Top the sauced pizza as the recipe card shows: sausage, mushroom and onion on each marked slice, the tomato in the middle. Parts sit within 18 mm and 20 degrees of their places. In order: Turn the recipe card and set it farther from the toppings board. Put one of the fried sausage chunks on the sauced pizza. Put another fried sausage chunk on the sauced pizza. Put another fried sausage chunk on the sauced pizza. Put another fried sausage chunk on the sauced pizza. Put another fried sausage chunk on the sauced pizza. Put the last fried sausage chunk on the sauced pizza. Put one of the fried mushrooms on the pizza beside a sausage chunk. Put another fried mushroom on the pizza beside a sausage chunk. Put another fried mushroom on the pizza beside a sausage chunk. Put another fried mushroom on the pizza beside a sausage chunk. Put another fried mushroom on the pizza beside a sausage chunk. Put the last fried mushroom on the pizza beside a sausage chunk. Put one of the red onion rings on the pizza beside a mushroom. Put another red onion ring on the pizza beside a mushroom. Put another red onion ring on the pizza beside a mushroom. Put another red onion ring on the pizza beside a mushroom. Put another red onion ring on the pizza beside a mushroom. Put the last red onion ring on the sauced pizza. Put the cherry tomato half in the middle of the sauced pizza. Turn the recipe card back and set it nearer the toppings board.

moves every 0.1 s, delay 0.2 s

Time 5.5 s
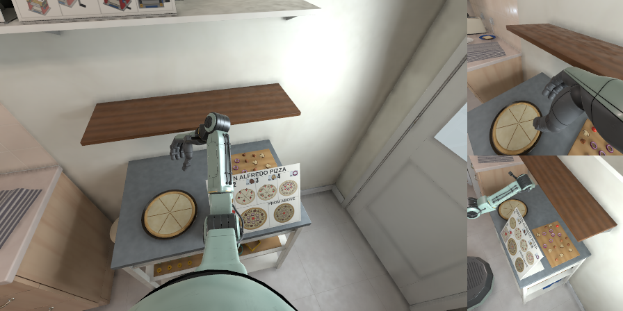C546 R447656396466589469437503577059t519517649i527596650m505595650r484597645e493641314 E485547

R553502509501509502500
R553501507500509501500
R553501505500509500500
R554501503500509500500
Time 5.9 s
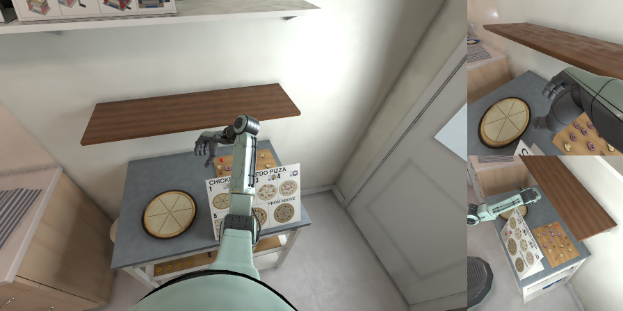C546 R470657401459587474448501585059t519517649i527596650m505595650r484597645e504641313 E485547

R554501501500509501500
R553500500500509501500
R551500498500509500500
R547500496500509499500
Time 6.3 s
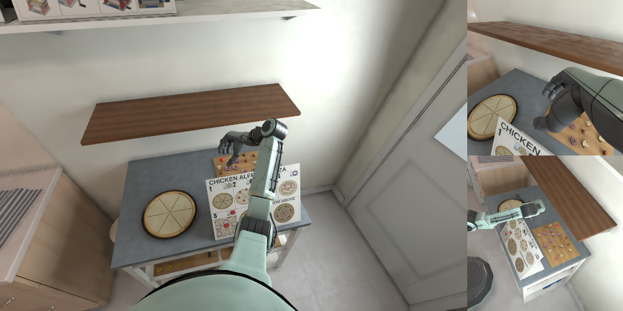C546 R491657403455587479459500591059t519517649i527596650m505595650r484597645e515641311 E485547

R540500495500508499500
R531500496500506500500
R521500497500504500500
R513500498
